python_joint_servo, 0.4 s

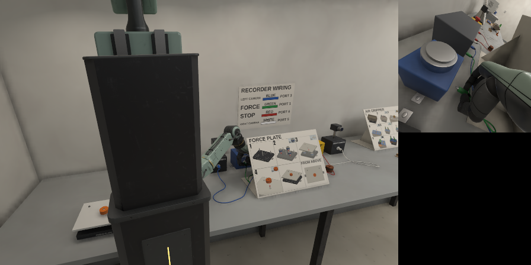R joints 61 19 97 -15 -88 35, 342 -535 866, 9 9 -99, -13 -99 -10, 1, tips 22 41 128, 24 69 131, 8 54 76, -13 52 67. Torso joints 647. Base. Camera -604 28 1480, 90 -27 -34, -30 -95 -3
arm.servo_j([1.064, 0.334, 1.690, -0.265, -1.532, 0.609])
arm.gripper.move(0.001)
arm.move_thumb(0.022, 0.041, 0.128)
arm.move_index(0.024, 0.069, 0.131)
arm.move_middle(0.008, 0.054, 0.076)
arm.move_ring(-0.013, 0.052, 0.067)
torso.move(0.647)
base.move(0.000, 0.000, 0.000)

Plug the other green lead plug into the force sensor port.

arm.servo_j([1.085, 0.311, 1.665, -0.244, -1.391, 0.574])
arm.gripper.move(0.000)
arm.move_thumb(0.024, 0.050, 0.125)
arm.move_index(0.026, 0.061, 0.127)
